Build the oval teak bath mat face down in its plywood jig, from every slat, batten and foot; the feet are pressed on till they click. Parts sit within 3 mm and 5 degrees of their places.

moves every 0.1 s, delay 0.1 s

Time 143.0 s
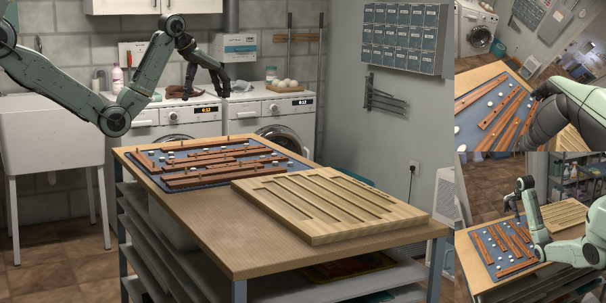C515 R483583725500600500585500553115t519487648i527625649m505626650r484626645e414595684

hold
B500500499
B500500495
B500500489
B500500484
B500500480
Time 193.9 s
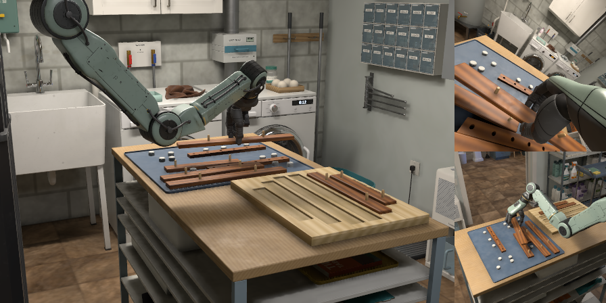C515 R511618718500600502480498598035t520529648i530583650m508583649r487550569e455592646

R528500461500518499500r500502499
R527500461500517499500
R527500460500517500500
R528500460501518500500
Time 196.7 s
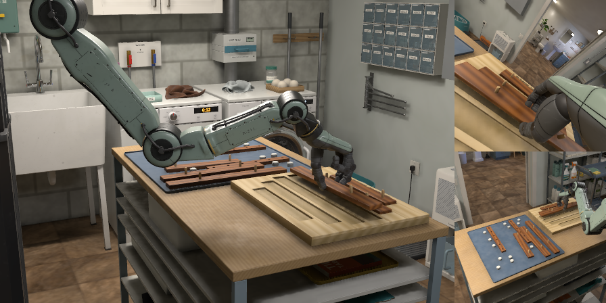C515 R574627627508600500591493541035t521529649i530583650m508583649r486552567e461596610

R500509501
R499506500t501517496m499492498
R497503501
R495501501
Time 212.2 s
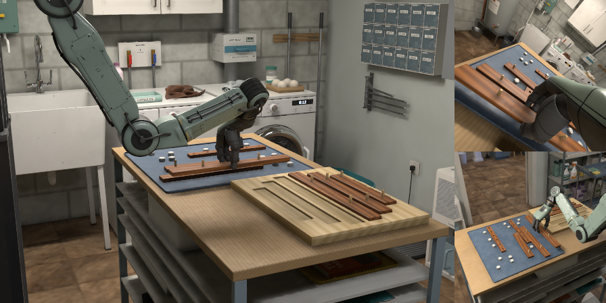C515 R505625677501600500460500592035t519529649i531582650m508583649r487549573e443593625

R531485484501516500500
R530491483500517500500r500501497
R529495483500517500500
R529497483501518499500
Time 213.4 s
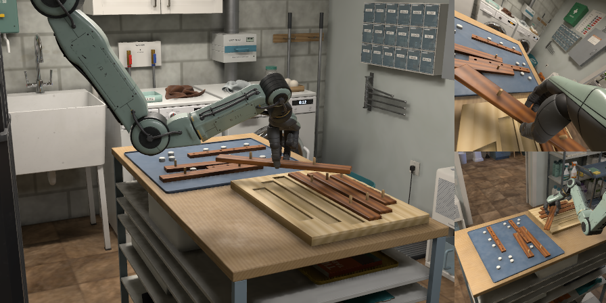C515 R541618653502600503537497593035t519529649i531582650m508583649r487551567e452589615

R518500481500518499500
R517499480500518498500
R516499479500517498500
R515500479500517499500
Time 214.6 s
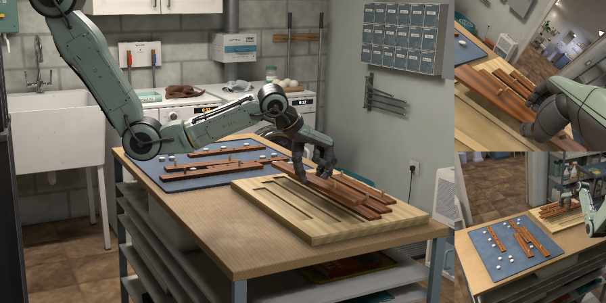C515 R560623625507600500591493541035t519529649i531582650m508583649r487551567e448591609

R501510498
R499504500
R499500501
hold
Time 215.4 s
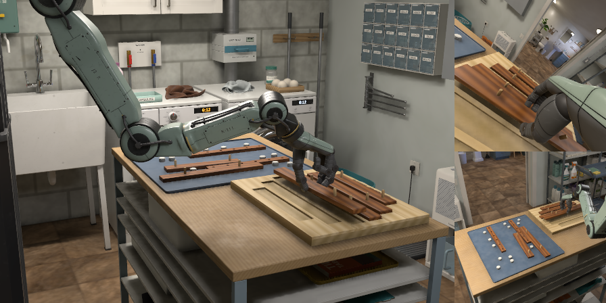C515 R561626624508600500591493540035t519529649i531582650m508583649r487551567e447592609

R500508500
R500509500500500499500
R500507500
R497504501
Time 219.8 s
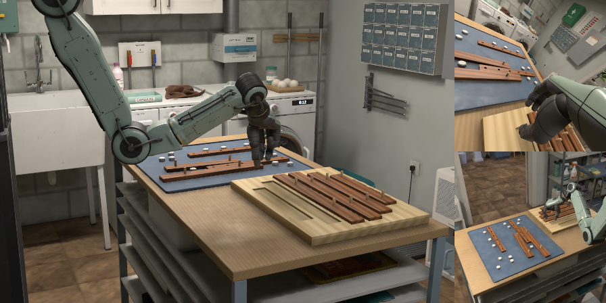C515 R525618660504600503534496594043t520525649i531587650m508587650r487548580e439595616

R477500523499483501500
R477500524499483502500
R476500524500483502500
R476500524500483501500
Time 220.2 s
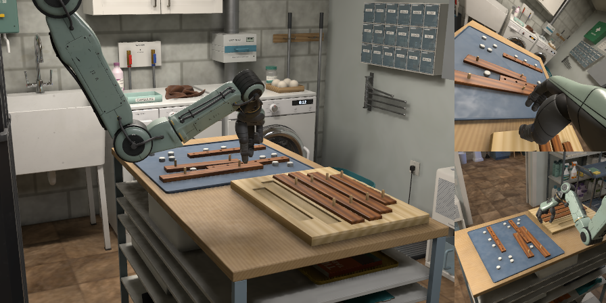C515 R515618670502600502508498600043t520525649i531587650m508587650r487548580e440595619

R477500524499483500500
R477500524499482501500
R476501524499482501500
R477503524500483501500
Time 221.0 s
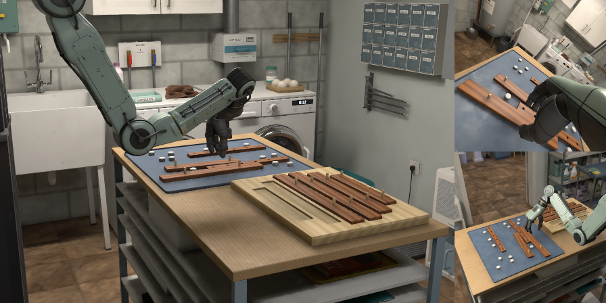C515 R494622691500600500460500592043t520525649i531587650m508587650r487548580e439594629

R499511501
R501505499
R501501499500500500500
hold
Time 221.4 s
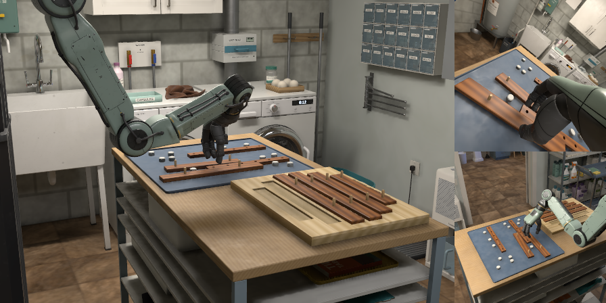C515 R492627693500600500458500591043t520525649i531587650m508587650r487548580e437594629

hold
R500508492495500497500t500498500i500502500m500502500
R500516485491500495500
R499518489493500497500
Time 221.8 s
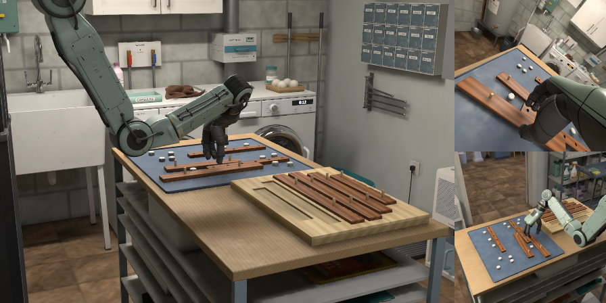C515 R492628692502600497458504591044t519525649i531587650m508587650r487548580e436595629

R500516495
R502510495
R505506490
R506506487
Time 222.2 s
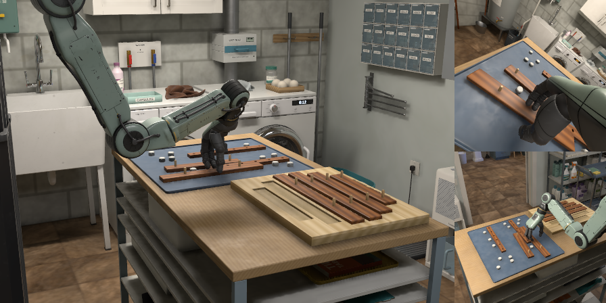C515 R492633688504600492458509590047t519523649i531590650m508589650r487548580e435595628

R507507487
R506507487
R506505487i500496500
R504500491i500495500
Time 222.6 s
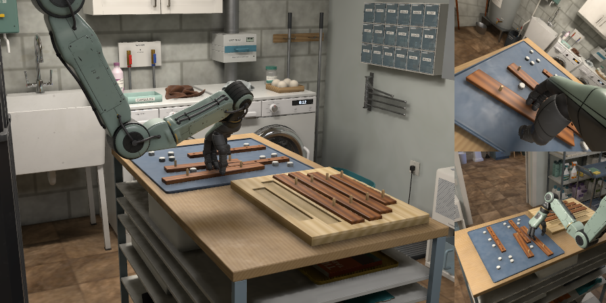C515 R495633683503600492458508590048t519523649i531592650m508589650r487548580e436596627

R500494497499500499500
R491494505504500501500
R482498510508500504500i500501500
R486500507506500503500
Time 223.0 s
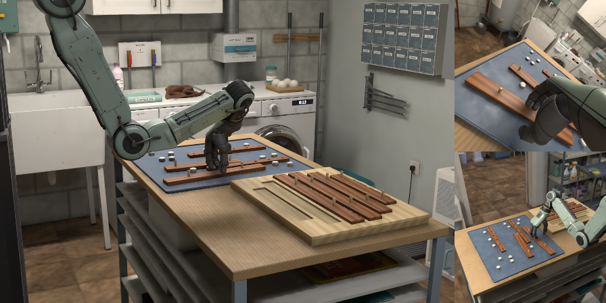C515 R494632682503600495458506591046t519523649i531587650m508589650r487548580e435596626

hold
Ri500501500
hold
R502500501500499500500
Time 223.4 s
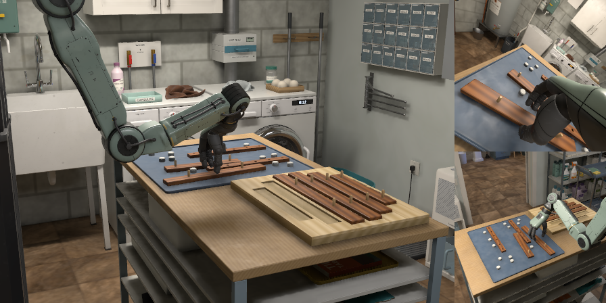C515 R490632684500600500458500591047t519523649i531589650m508589650r487548580e432597625

R508500507500496500500
R513502511500494500500
R508507507500496500500
R499512501
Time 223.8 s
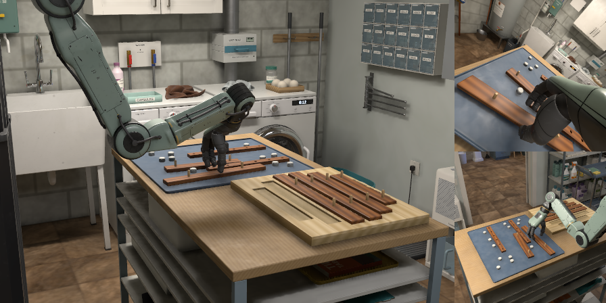C515 R494632687500600500453500589047t519523649i531589650m508589650r487548580e437595627

R493512496
R492509495
R496505497
hold
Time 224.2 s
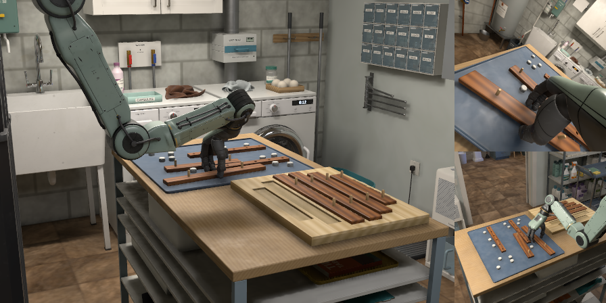C515 R492637686500600500453500588047t519523649i531589650m508589650r487548580e435596626

R500501500
hold
hold
Rt500503500i500498500m500498500
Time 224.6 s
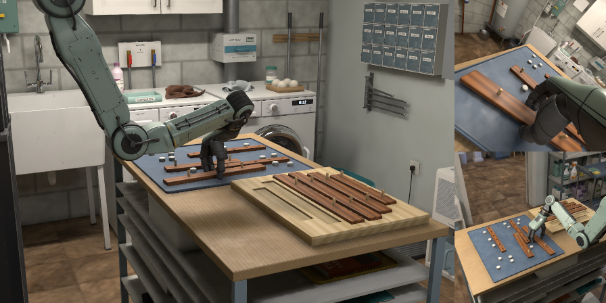C515 R492637686500600500453500588047t520523649i531589650m508589650r487548580e434596626

Rt500505500i500495500m500495500
R500500500
Rt500505500i500496500m500495500
Rt500504500i500496500m500495500
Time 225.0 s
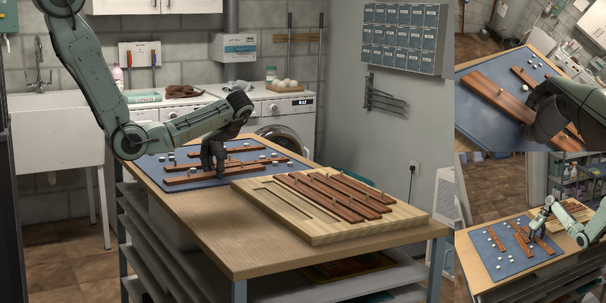C515 R492637686500600500453500588040t520527649i531585650m508585650r487548580e434596626

Rt500499500i500496500m500501500
Rt500503499i499500500m500499499
Rt501510498i499498499m500496498r500501498
Rt501518497i499495499m500492498r500500496
Rt501519496i499492498m500491498
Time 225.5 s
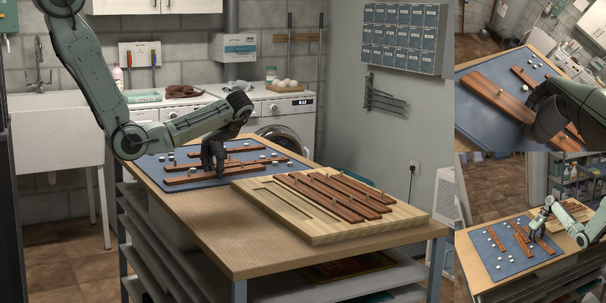C515 R492637686500600500453500588037t519528649i530584650m508584649r487548580e434596626

R500497500i499491498r500500496
R500489500i499490498m500490497r500500497
R504479500r500500497
R514469497r500501497
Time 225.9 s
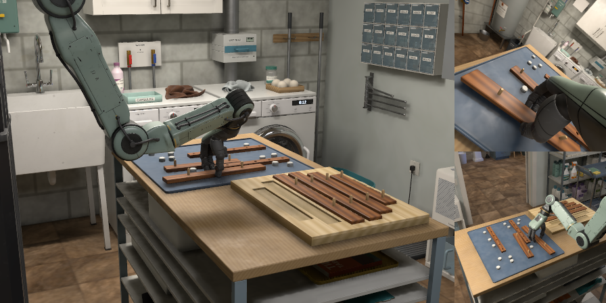C515 R491635686500600500453500588035t520529649i530583650m508583650r487548574e435596626

R525466494500501500500
R536473491501507501500i499491498r500501497
R543482488501513501500
R543488486501516500500r500501497
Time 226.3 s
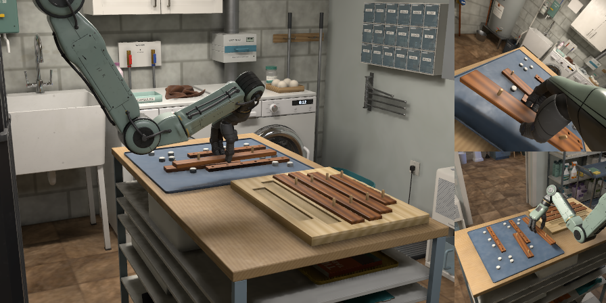C515 R502622683500600501457499590035t519529649i530583650m509583650r487549571e444592627

R540492485500517499500
R538496484500517499500
R536498484501517499500m499490497r500502499
R534500483501518499500
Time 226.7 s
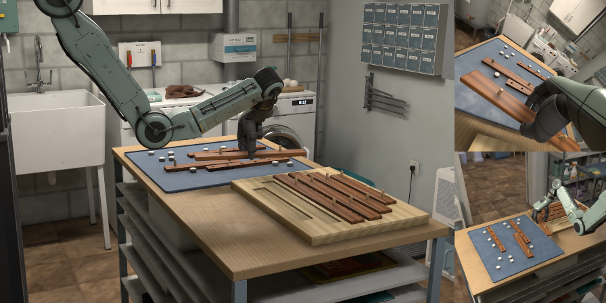C515 R520618677500600501481499598035t519529649i530583650m509583650r487550568e453587625

R532500482501518499500
R529500481500517498500
R526500481500517498500
R524500480501518499500
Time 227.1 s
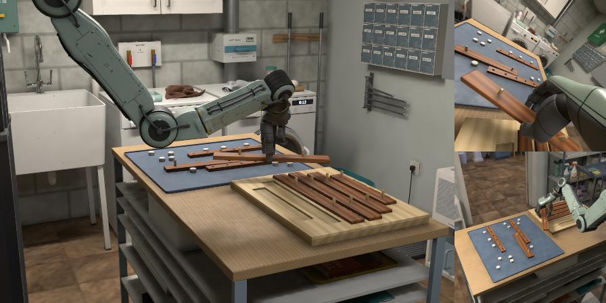C515 R535618669501600503508497600035t519529649i530583650m508583650r487552568e456586621

R522500479501518499500
R519500478500517499500
R517500478500517498500
R515499477500517498500
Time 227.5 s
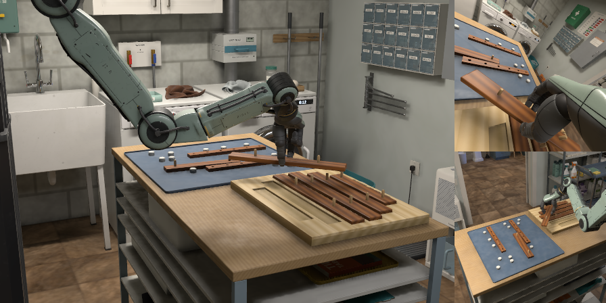C515 R545619659502600503534496594035t519529649i530583650m508583650r487552568e456586617

R512499476500517499500
R510500475500518499500
R508500474500517499500
R506500473500517499500
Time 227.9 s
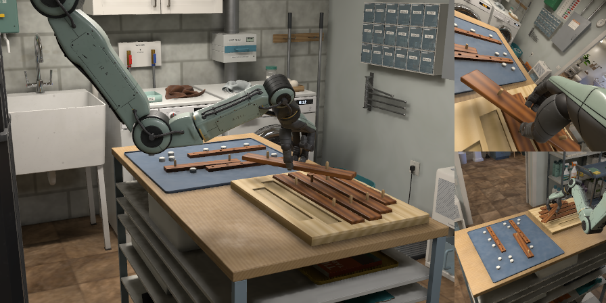C515 R551619648504600503558495581035t519529649i530583650m508583650r487552568e453589613

R503500473500517499500
R500500472500517499500
R498501471500517499500
R496502470499517499500
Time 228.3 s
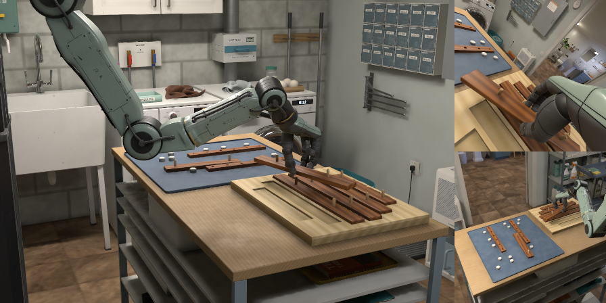C515 R552619636506600502578494563035t519529649i530583650m508583650r487552568e448592610

R495505470499516499500
R493509471499512499500
R492513475499507500500
R495515486500503500500
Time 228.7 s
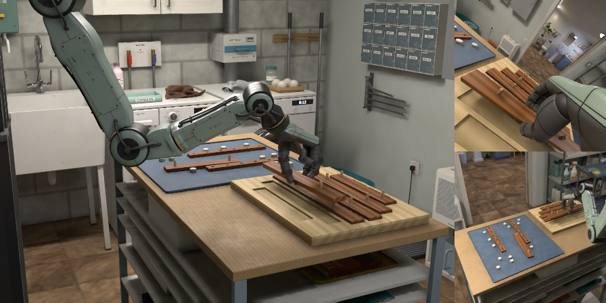C515 R550621622508600500590493543035t519529649i530583650m508583650r487552568e440595608

R499513496
R500507501
hold
hold
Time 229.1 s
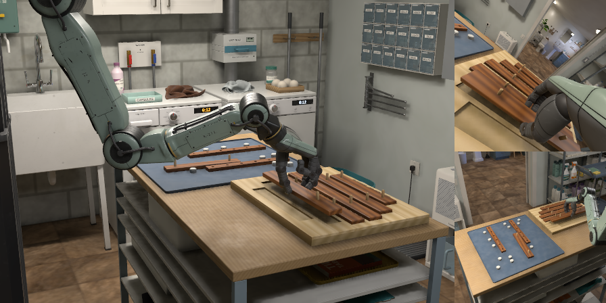C515 R549626619508600500591493540035t519529649i530583650m508583650r487552568e437596607

hold
R500504500498500499500
R500508500
R500508501499499499500
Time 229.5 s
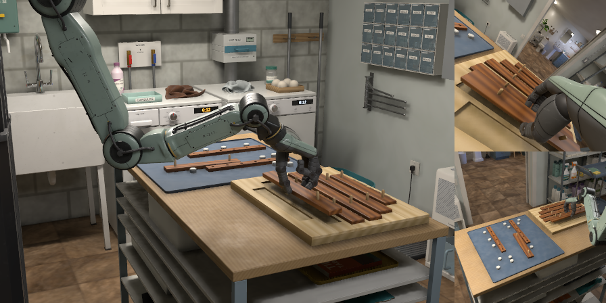C515 R549627619508600499591493541035t519529649i530583650m508583650r487552568e437597608

R500505501
R497503501
R495502501
R497501501
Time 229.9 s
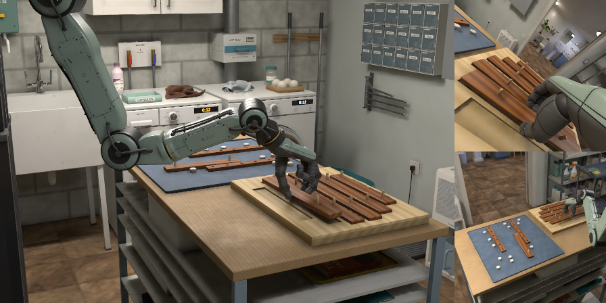C515 R549630619509600498591493542035t519529649i530583650m508583650r487552568e435597608

R500501501
R501502501
hold
hold
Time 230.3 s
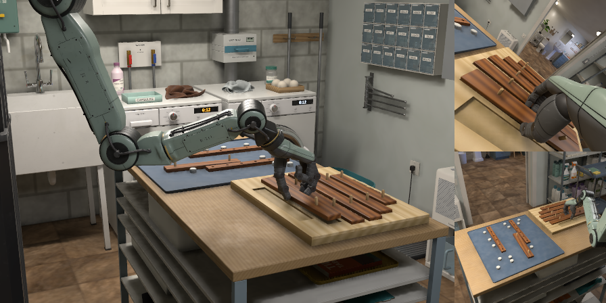C515 R548631619509600498591492541035t519529649i530583650m508583650r487552568e435597608

Rt501517496i500493498
Rt500508498i500496499m500496498
Rt500499500i499500500m500500501
Ri500501500m500501500
Ri500501500m500501500
Rt500501500i500502500m500501500
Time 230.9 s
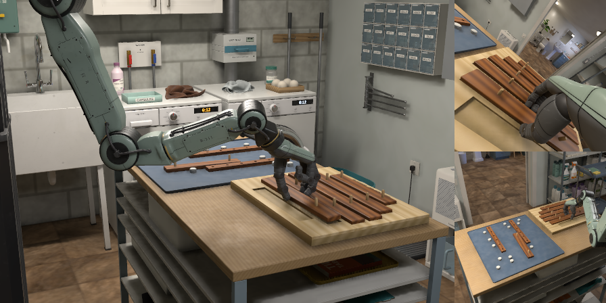C515 R548631619509600498591492541038t519527649i530583650m508583650r487552568e435597608

Rt500499500i500502500m500502500
Rt500497500i500503500m500503500
Ri500504500
hold
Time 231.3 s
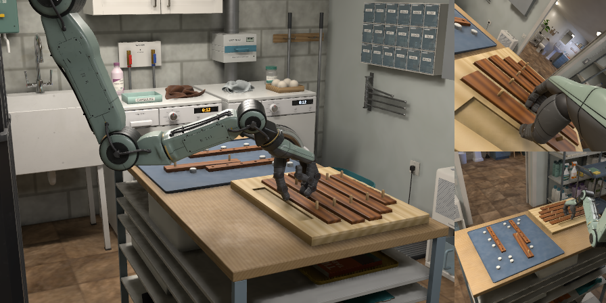C515 R548631619509600498591492542041t519526649i530585649m508585650r487552568e435597608

Ri500504501m500502500
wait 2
R500491500
R498480502i501504500
R491475512500497500500i501500500r500498503
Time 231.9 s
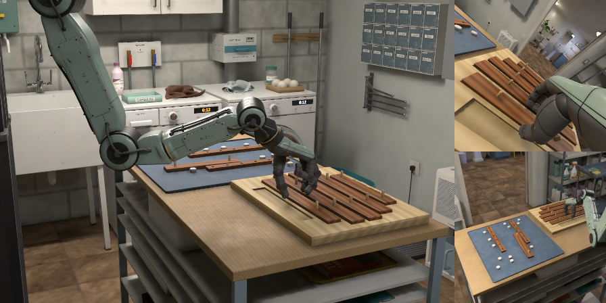C515 R548628619509600498591492542045t519525649i530589650m508588650r487552568e435597608

R482476524500494501500i500498500r500497507
R476483531500489501500i500498500r500497508
R473491534500484501500t500501500r500498507
R473497535500482502500r500499505
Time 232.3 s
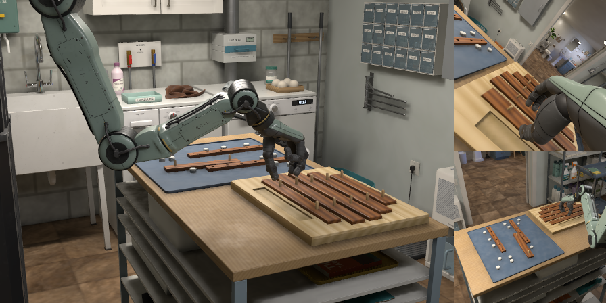C515 R539619630509600499585493553044t519524649i531587650m508588650r487549575e433598610

R474499534500482502500
R473500534501482502500r500500502
R472501535501482502500
R473500535500482502500
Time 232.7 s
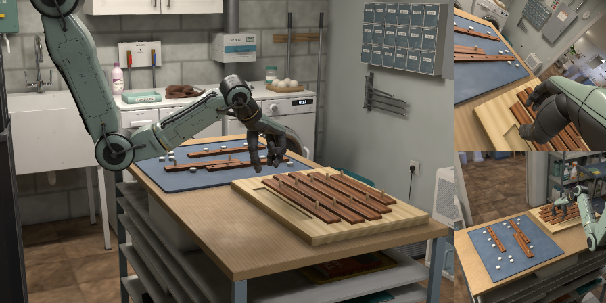C515 R527618646507600501567495574043t519525649i531587650m508588650r487548579e430599612

R473500535500482502500
R473501535500482501500
R473501535500481501500
R473500535500481502500
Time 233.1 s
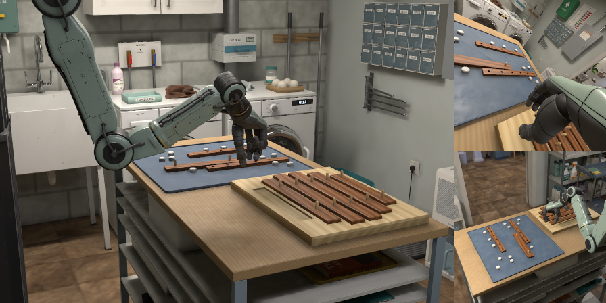C515 R515618661505600502544496589043t519525649i531587650m508588650r487548579e428599615

R473500535500482502500
R473500535500482502500
R474500534500482502500
R474500535500482501500
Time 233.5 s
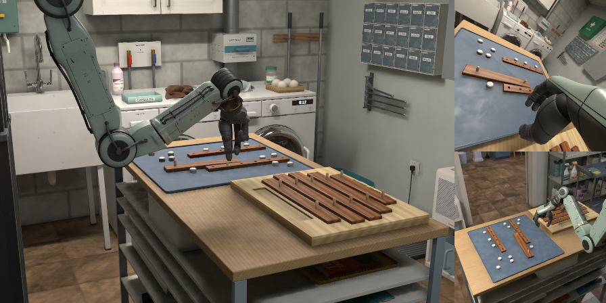C515 R503618677503600502518498598043t519525649i531587650m508588650r487548579e428599619

R473500535500483501500
R473500534500483501500
R473500534500482501500
R473501535499482501500
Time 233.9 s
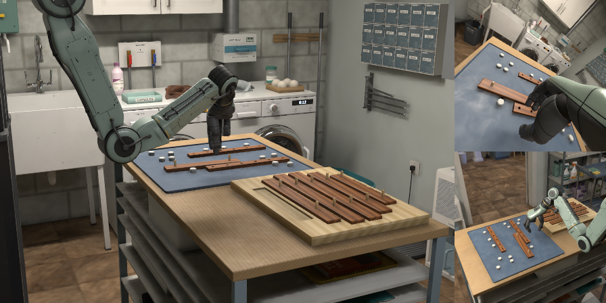C515 R491618693502600501490499600043t519525649i531587650m508588650r487548579e430598625

R474504534499483501500
R476510531500487501500
R480515525500492501500
R489516514501496501500
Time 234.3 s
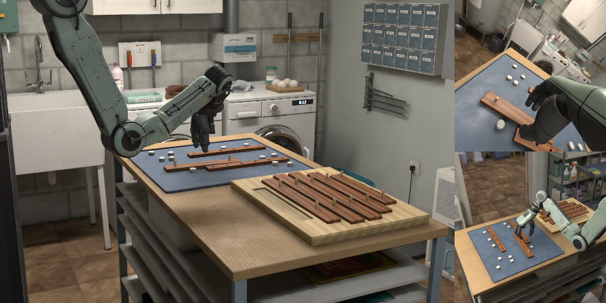C515 R480622707500600499468501595043t519525649i531587650m508588650r487548579e431596632

R497514504501499500500
R500508500m500499500
hold
hold
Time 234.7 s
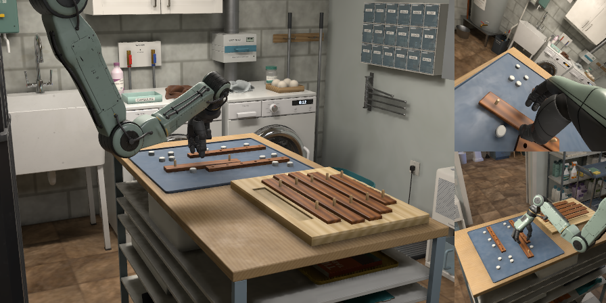C515 R478626710500600500466500594043t519525649i531587650m508587650r487548579e429596633

R499510500t500498500i500501500m500502500
R499520500i500502500
R499521500
R500516500
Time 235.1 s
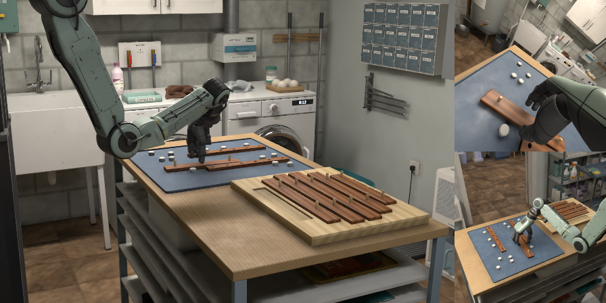C515 R478632710500600500466500594046t519524649i531589650m508589650r487548579e428597632

R500513500500499500500
R500510500
R500505500
hold
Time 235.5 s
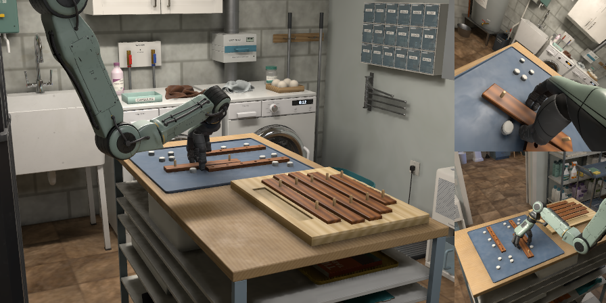C515 R478637710500600500465500594047t519523649i531589650m508589650r487548579e427597631

hold
Rt501501500i500499500m500499500
Rt500505500i500496500m500496500
Rt500506500i500495500m500495500
Ri500494500m500495500
Rt500505500i500494500m500495500
